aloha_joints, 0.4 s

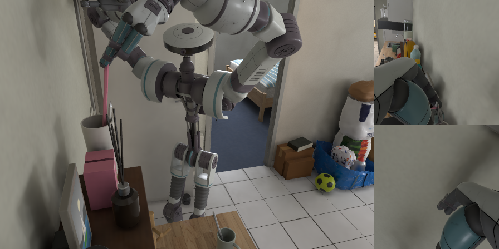R joints 6 129 65 133 -114 72 -1, 410 -111 916, 79 60 11, 60 -80 3, 119, tips 21 -14 152, 30 130 154, 6 130 155. L joints -21 143 54 77 99 -61 89, 777 257 836, 50 -43 -75, -74 -67 -11, 0, tips 21 -45 152, 25 -67 154, 8 -54 87. Torso joints 569. Camera 1200 708 997, -76 -45 -47, -52 86 0
[-0.364, 2.493, 0.939, 1.344, 1.734, -1.060, 1.553, 0.00, 0.021, -0.045, 0.152, 0.025, -0.067, 0.154, 0.008, -0.054, 0.087, 0.104, 2.254, 1.141, 2.316, -1.992, 1.253, -0.012, 1.00, 0.021, -0.014, 0.152, 0.030, 0.130, 0.154, 0.006, 0.130, 0.155, 0.569]

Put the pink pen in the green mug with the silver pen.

[-0.344, 2.516, 0.983, 1.194, 1.806, -1.103, 1.450, 0.00, 0.022, -0.048, 0.152, 0.025, -0.064, 0.154, 0.008, -0.054, 0.083, 0.105, 2.254, 1.141, 2.316, -1.992, 1.253, -0.012, 1.00, 0.021, -0.014, 0.152, 0.030, 0.130, 0.154, 0.006, 0.130, 0.155, 0.569]
